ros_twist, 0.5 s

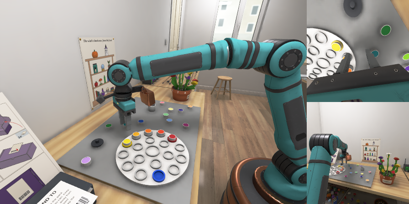R 778 436 70, 0 0 -100, 93 -38 0, 46. Camera 414 820 417, 46 -78 -42, -86 -52 2

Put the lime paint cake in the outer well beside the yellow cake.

twist: {linear: {x: 0.155, y: -0.150, z: -0.001}, angular: {x: 0.00, y: 0.00, z: 0.11}}
gripper: {position: 0.046}
